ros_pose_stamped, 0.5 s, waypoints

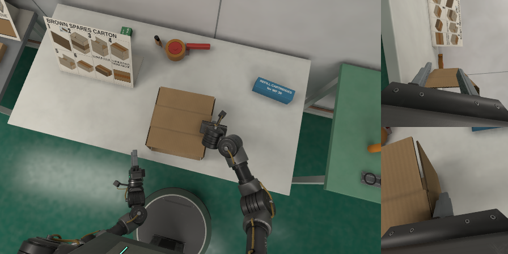R 630 -88 137, 49 1 -87, 0 -100 0, 0. L 406 245 95, 94 34 0, 11 -30 95, 61. Base. Camera 345 -49 1271, 21 5 -98, 24 -97 0
right_pose: {position: {x: 0.6298, y: -0.0882, z: 0.1367}, orientation: {x: -0.968, y: 0.000, z: -0.251, w: 0.003}}
right_gripper: {position: 0.0000}
left_pose: {position: {x: 0.4058, y: 0.2446, z: 0.0945}, orientation: {x: 0.496, y: 0.505, z: 0.636, w: 0.307}}
left_gripper: {position: 0.0609}
base: {forward: 0.0000, left: 0.0000, turn_left: 0.000}

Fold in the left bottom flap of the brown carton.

right_pose: {position: {x: 0.6301, y: -0.0882, z: 0.1336}, orientation: {x: -0.966, y: 0.000, z: -0.258, w: -0.001}}
left_pose: {position: {x: 0.4077, y: 0.2162, z: 0.0933}, orientation: {x: 0.620, y: 0.269, z: 0.713, w: 0.185}}
